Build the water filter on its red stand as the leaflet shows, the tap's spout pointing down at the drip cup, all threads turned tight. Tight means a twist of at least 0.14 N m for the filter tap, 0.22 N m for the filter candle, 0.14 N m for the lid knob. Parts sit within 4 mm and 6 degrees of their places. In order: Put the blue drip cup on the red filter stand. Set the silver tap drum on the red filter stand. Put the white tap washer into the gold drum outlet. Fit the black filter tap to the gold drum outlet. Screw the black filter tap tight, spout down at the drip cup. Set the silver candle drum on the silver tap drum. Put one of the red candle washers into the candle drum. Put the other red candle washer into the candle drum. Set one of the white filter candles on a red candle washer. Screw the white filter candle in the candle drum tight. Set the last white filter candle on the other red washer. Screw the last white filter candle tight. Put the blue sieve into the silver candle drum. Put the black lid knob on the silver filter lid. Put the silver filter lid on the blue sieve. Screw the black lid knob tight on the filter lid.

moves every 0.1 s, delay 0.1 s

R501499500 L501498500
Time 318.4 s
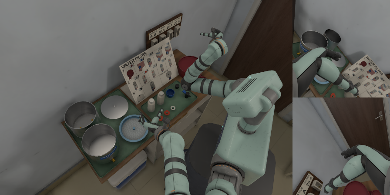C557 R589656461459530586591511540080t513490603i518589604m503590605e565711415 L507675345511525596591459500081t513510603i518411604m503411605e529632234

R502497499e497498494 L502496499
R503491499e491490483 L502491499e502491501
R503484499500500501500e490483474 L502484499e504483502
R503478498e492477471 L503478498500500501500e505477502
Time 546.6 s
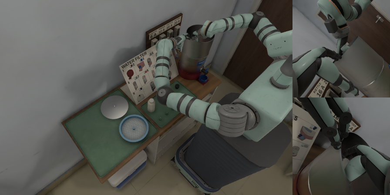C557 R579693482500600500484500599045t509509604i518567605m502567606e656649477 L560684469542581541442559444081t513511603i517415605m503410605e526676368

Rt502492500i500510500m500509500
Rt503495500m501507500
Ri500504500m501503500
Rt502501500i500499500
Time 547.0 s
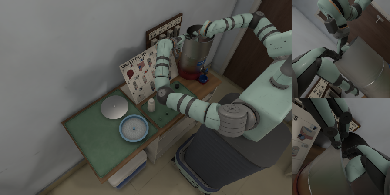C557 R579693482500600500484500599058t511504604i518575605m503574606e656649477 L560684469542581541442559444081t513511603i517415605m503410605e526676368

Li501511502
hold
Rt501501500
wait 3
R501485499t500502501 L497494492498501503500
R501470499t500508500i500496500m500497499 L491485483497500503500
R500459498t500502500i500499500m500498500 L482485472498496502500i500498500
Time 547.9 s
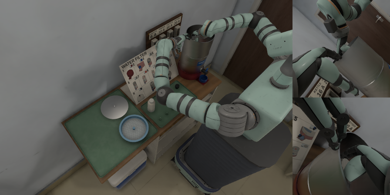C557 R579689482500600500484500599056t513505605i518574606m503574606e656645477 L559682467541582540441557443081t513511603i518423607m504411606e523674365

R500452495500499500500t500505500i500497500m500498500 L475491462498492502500i500488498m500499500e474494460
R498458482500494500500t500498500i499500500 L472495457499490501500i500487497e475495453
R497470470500488500500 L471498456499490500500m500499499
R496485462500485500500 L470500457498489500500
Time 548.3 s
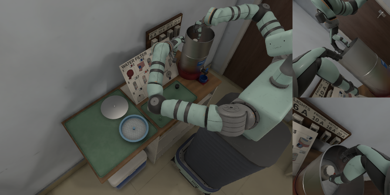C557 R578671477499600500477500597049t513509605i518571606m503572605e656634475 L548679451534583543448555435081t513511603i518413605m504411606e512672345

R495497458500483499500 L471501458498489500500
R493504457500482500500i501500500e487508500 L471501459499489500500
R489508458499481500500e483515499 L471501459499488500500
R484513459499481500500e479518498 L471501458498488501500
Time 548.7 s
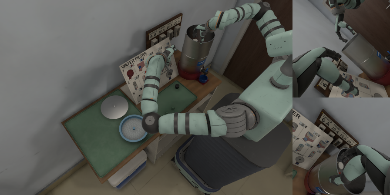C557 R575671459500600500453499588051t512508605i518571606m503571605e651636475 L534680432526584547460554426081t513511603i518411604m504411605e508670322

R480516460500482500500e473520495 L471500458498489501500
R476520462500482500500e470526493 L471501458499489500500
R472522465499483500500e468532490 L471501459499489500500
R471523466499483500500 L471500459499489500500
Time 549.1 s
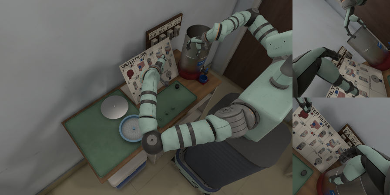C557 R565679441501600500430500571051t512508605i518571606m503571605e638647471 L521681414517585549474552419081t513511603i518411604m504411605e511664300

R471524466500483501500 L472500459498489500500
R472524466500483501500 L472501459498488501500e516476463
R472523466500483501500 L472500459499488501500
R471524466499483501500 L472500459499489501500
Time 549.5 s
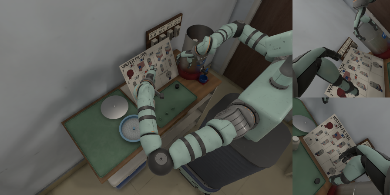C557 R552690426501600500414501551051t512508605i518571606m503571605e625659463 L507681395507586550489550414081t513511603i518411604m504411605e519654282

R471524466499483501500 L472500460499489501500
R471524466500483501500 L473501462499489500500
R470525468500483501500 L475500464499489500500
R468526472500484501500 L479500469499491501500
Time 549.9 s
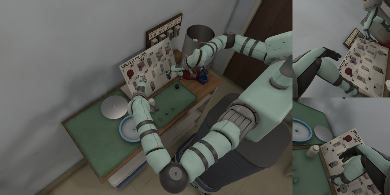C557 R538701410501600500404501527051t513508605i518571606m503571605e615669452 L495682378499587549503549413081t513511603i518411604m504411605e527651270

R468528476500487501500 L483500475499493501500
R466531483500490501500 L491499485499496500500
R466532490500492501500
R469530497e485500472
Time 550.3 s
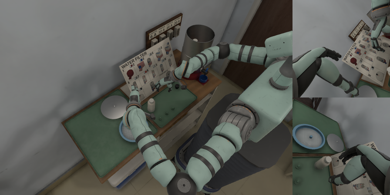C557 R523714400502600500400502508051t513508605i518571606m503571605e607675439 L489682369495588548510548413081t513511603i518411604m504411605e530653267

R473527503e485491475
R478521505500500502500e487490478
R484516505e490494481
R492507504500500501500e494497488
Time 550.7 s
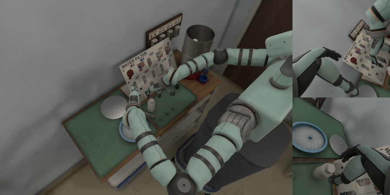C557 R512726400501600500400501505051t513508605i518571606m503571605e602672429 L489683369495588548510548413081t513511603i518411604m504411605e530653267

R498500503e498498495 L501498500
hold
L502498500
hold
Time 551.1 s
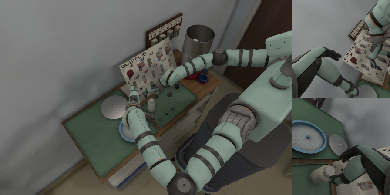C557 R510727401500600500400500505051t513508605i518571606m503571605e601671428 L488683369495588548510548413081t513511603i518411604m504411605e530653267

hold
R503498500 L503498500
hold
L503498500
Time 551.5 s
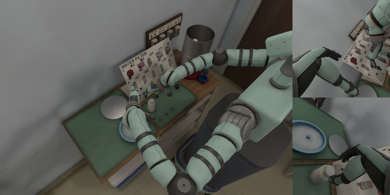C557 R510727401500600500400500505051t513508605i518571606m503571605e601671428 L489682369495588548510548413081t513511603i518411604m504411605e530652267

hold
hold
R502507500t500501500m500499500e499500497
R503515500t500503500i500499500e498501495
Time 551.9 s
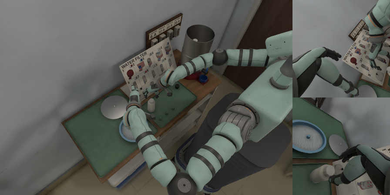C557 R510729401500600500400500505051t512508605i518571606m503571605e601671428 L489682369495588548510548413081t513511603i518411604m504411605e530653267

R503517500t501510499i499494499m500497499e498501493
R502516500t500502500i500499500m500499500e498501492
R502513500t500498500i500499500e498503492
R502509500i500502500
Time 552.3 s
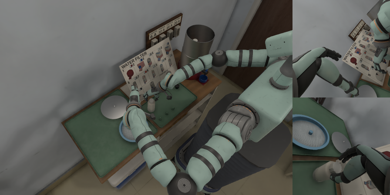C557 R510737401500600500400500505045t513512604i518569605m503570605e601672426 L489683369495588548510548413081t513511603i518411604m504411605e530653267

hold
R502500500t500499500
hold
hold
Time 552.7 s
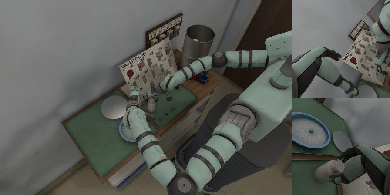C557 R510738401500600500400500505047t513509605i518569605m503569605e601673425 L489682369495588548510548413081t513511603i518411604m504411605e530652267

hold
Rt500503500i500497500m500497500
Rt500505500i500495500m500495500
Rt500505500i500495500m500495500
Rt500505500i500495500m500495500
Rt500504500i500495500m500495500
Rt500504500i500495500m500495500
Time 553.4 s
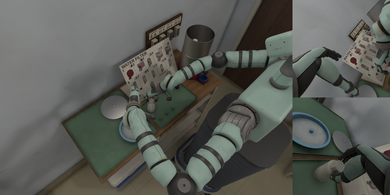C557 R510738401500600500400500505035t513515605i518563605m503563605e601673425 L489682369495588548510548413081t513511603i518411604m504411605e530653267

Rt500504500i500495500m500495500
Rt500504500i500496500m500495500
Rt500504500i500496500m500495500
Rt500504500i500501500m500495500
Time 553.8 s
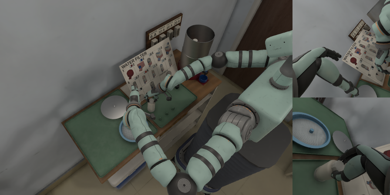C557 R510738401500600500400500505026t513519605i518559605m504557606e601673425 L489682369495588548510548413081t513511603i518411604m504411605e530653267

Rt499500500i500501500m500494500
R502498500t501513497i500492498m500496498
Rt502528490i499482495m500492496
Rt503533486i499480493m500491495
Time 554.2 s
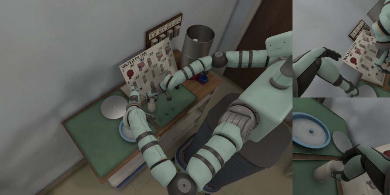C557 R510738401500600500400500505023t513521604i518557605m503555605e601673425 L489682369495588548510548413081t513511603i518411604m504411605e530653267

R501497500t503531487m501490496
R502494500t503532486i500479492m501488495
R502483499i500478492
R502470499t504532486
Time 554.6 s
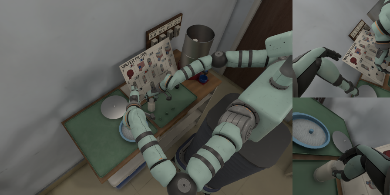C557 R510735401500600500400500505021t512522604i519557605m503556605e601671426 L489683370495588548510548413081t513511603i518411604m504411605e530653267

R502458500t504534485i498477491m501487495e497469511
R502449500t505535484e497462511
R503446501e500465511
R506447504t507535483m500487494e503469513
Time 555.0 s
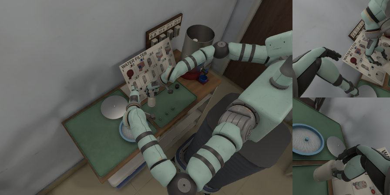C557 R511715401500600500400500505020t510522604i523555605m504556605e600657432 L489683369495588548510548413081t513511603i518411604m504411605e530653267

R512449509499501500500e508470519
R518452515
R524456521500502500500t509535483i493478490
R528460524
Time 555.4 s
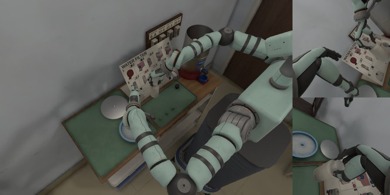C557 R517695408500600500400500507019t510523604i524555605m504555605e606644443 L489683370495588548510548413081t513511603i518411604m504411605e530653267

R529461525500502500500e524481528
R529462525t510534483i491477489
R529462525500502499500
R529462525500502499500
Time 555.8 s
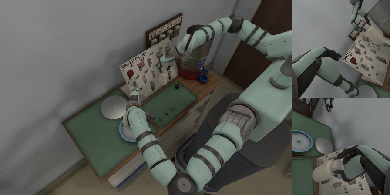C557 R529679419499600500400499510020t514523604i520557605m503554605e617634455 L489682370495588548510548413081t513511603i518411604m504411605e530653267

R529462526500502499500
R529462526500502499500t502534484i499473489m501490496 L503498502
R529462526500502499500 L510497511500503500500
R529463527499502500500t496533485m502493497 L518496522501507500500
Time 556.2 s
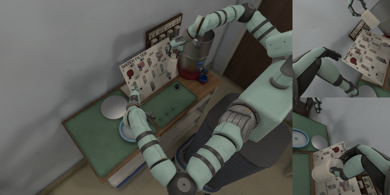C557 R541663430500600500401500513018t522524604i517558605m502551604e630626463 L490682372496588548509548413081t513511603i518411604m504411605e529652268

R530466530499502500500 L525495532501510500500
R531470532500502499500 L529494538501511500500e480504524
R533475535500502499500t495533485m501492496e517494506 L531494541502512500500e479511528
R533480537500502500500e535498511 L532495541502513499500
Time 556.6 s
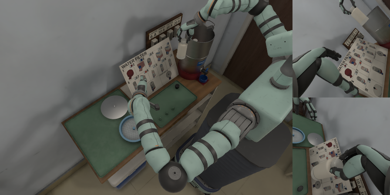C557 R554650444500600500401500516019t521523604i518558605m503552605e645621468 L502681388504587550494550413081t513511603i518411604m504411605e521653278

R534485539500502500500 L531495541502513499500
R534488540500502500500t496533484 L532493541502513500500
R534494541500502500500 L532495541502513500500
R534497541 L532495542502513499500
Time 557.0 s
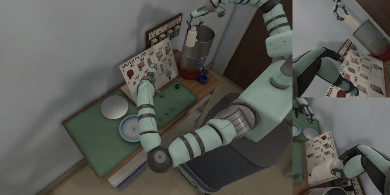C557 R568645462499600500402499518020t515523604i518558605m503554605e661622473 L515679406515585550478552417081t513511603i518411604m504411605e512661294

R533498541500502499500t499533485m502488495 L531495542502512499500
R532497541 L531494541502512500500
R532497540500502500500 L531495540502512500500
R533498540 L531495540502512499500
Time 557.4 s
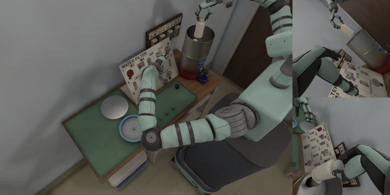C557 R582645480499600499402500521020t512523604i519557605m503555605e675626474 L529678425525584548463554424081t513511603i518411604m504411605e508669316

R532504538 L531495540502512499500e502508554
R528513534500502500500 L531495541502513500500
R518528521t505534484i498475489 L530495541502512500500
R508542509 L529495540502511499500
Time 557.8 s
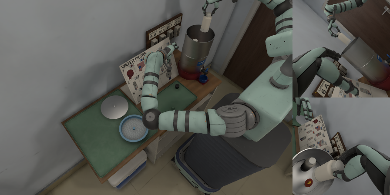C557 R593653495499600499403499523020t510522604i519556605m504555606e684631474 L542676444535583544450556434081t513511603i518411604m504411605e511672341

R504547502 L529496539502510499500
R503545500 L529499538502509500500
R503538500t507534484 L526502533501505500500
R502531499 L523504528501502500500
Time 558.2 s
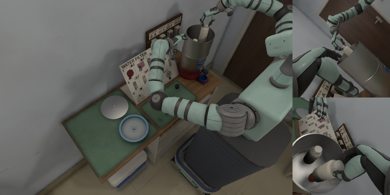C557 R595673497499600499403500523020t510523604i520556605m504555606e689639475 L555677461541582539441557442081t513511603i518411604m504411605e519672362

R501522498e500507501 L518504522
R500515498 L513503516
R499507497 L506501507
L501500500
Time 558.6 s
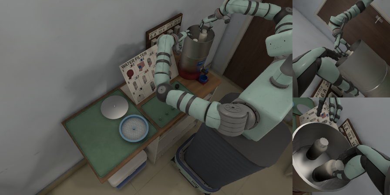C557 R595681497499600499403500523020t511522604i520556605m504555606e689642475 L562679470541582540441557443081t513511603i518411604m504411605e525672370

Rt508534483i497475488
hold
L500498498
Ri501475490m501489495
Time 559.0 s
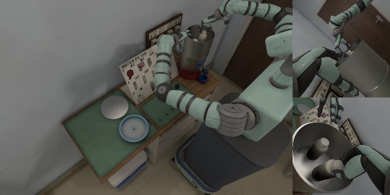C557 R595681496499600499403500523020t518522604i514557605m504553605e689642475 L561679469541582540441557443081t513511603i518411604m504411605e525673369

Rt500535483i503476490m501491495 L499498498
R499497497 L498498497
Rt499535484i495473488m500491496
Rt504534484i491473487
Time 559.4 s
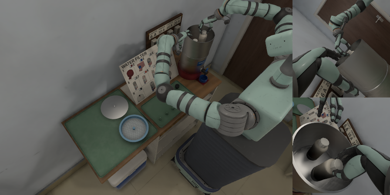C557 R595681496499600499403500523019t511523604i524556605m505554605e689642475 L561679469541582540441557443081t513511603i518411604m504411605e525673369

hold
Rt509533484i497473488m500488495
hold
hold
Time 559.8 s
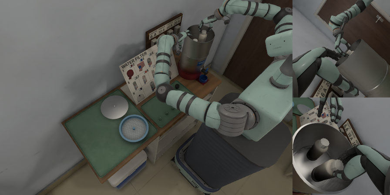C557 R595681496499600499403500523020t513523604i518557605m503553605e689642475 L561679469541582540441557443081t513511603i518411604m504411605e525673369

hold
hold
hold
Rt501534484i499473489m501492496
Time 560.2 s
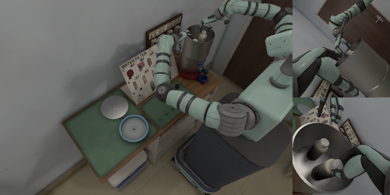C557 R595681496499600499403500523020t517522604i518557605m503552605e689642475 L561679469541582540441557443081t513511603i518411604m504411605e525673369

hold
hold
hold
hold
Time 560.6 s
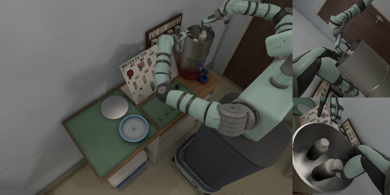C557 R595681496499600499403500523020t516522604i519558606m503552605e689642475 L561679469541582540441557443081t513511603i518411604m504411605e525673369

hold
Rt501534484i498472488
hold
hold
hold
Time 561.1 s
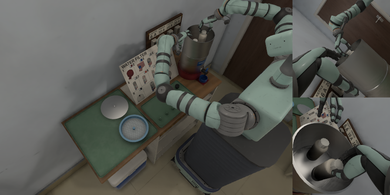C557 R595681496499600499403500523020t515523604i517558605m503552605e689642475 L561679469541582540441557443081t513511603i518411604m504411605e525673369

hold
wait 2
Rt500534484i500473488
hold
hold
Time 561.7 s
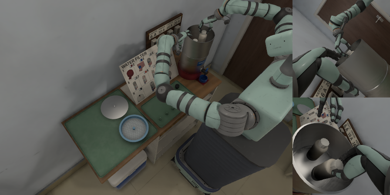C557 R595681496499600499403500523020t515523604i516558605m503552605e689642475 L561679469541582540441557443081t513511603i518411604m504411605e525673369

hold
hold
hold
Rt500534485m502491496
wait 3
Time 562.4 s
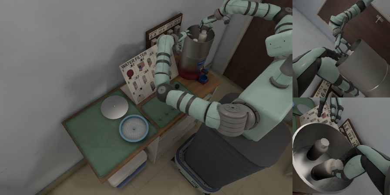C557 R595681496499600499403500523020t514522604i515557605m503553605e689642475 L561679469541582540441557443081t513511603i518411604m504411605e525673369

Rt500534484i501474489
hold
hold
Ri496474488
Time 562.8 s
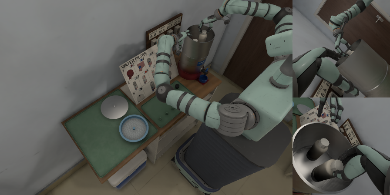C557 R595681496499600499403500523019t507523604i522555605m505554605e689642475 L561679469541582540441557443081t513511603i518411604m504411605e525673369

Rt510533485
R500499499500500498500t514532486 L500502498
R500501501500500497500 L500507498
R499502501501500497500t515534485i498476489m500488495 L500508498e501501501
